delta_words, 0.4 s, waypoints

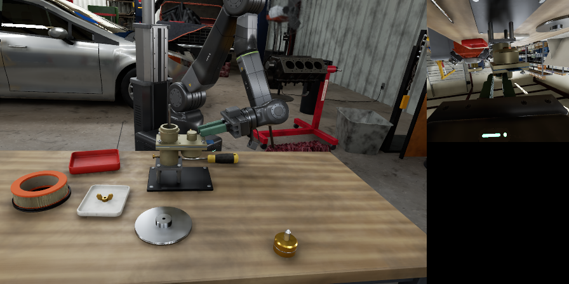R -9 296 785, -93 21 -30, 30 1 -95, 18. Base. Camera 439, 3 39 92, 100 -7 0

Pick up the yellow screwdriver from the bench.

R right 11 up 20 away 10 tipaway 1 cw 1 tipright 6 B500500500
